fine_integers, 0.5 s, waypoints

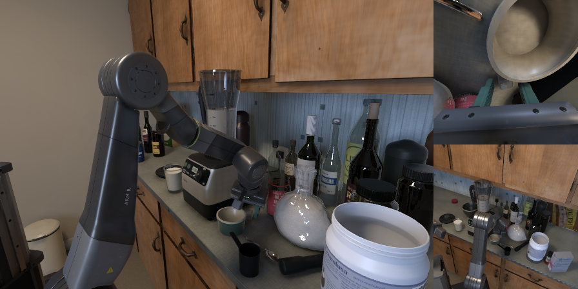R 355 417 27, -4 41 -91, -96 23 15, 45. Camera 384 -287 450, -18 95 -25, 98 18 -3
35496,41660,2726,-17386,22860,5300,4494

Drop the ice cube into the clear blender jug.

35507,41673,2765,-17369,22812,5299,3482
